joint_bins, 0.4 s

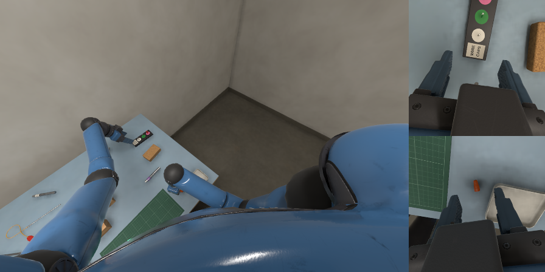R joints -50 -1 113 0 -108 -7, 308 57 880, 4 6 -100, 83 -55 0, 50. L joints 17 39 54 22 -87 -75, 677 307 894, 20 -32 -92, -85 -52 0, 70. Torso joints 715. Base. Camera 98 -19 1628, 53 -15 -84, -27 -96 0

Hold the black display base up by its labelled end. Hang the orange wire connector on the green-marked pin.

128 128 129 128 128 128 137 128 127 131 128 127 128 190 113 128 128 128
